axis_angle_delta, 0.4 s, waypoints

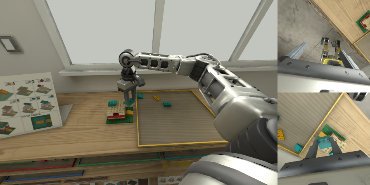R 458 -219 148, 0 0 -100, -35 94 0, 40. L 338 221 397, 0 0 -100, 0 -100 0, 110. Base. Head -33 35. Camera 114 -48 457, 69 -45 -57, -54 -84 0

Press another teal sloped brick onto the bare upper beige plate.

right position: 3.3 1.9 0.1; rotation: -0.01 0.00 -1.00 28.2; gripper: 3.0
left position: 0.0 0.0 0.0
base: 0.0 0.0 0.0
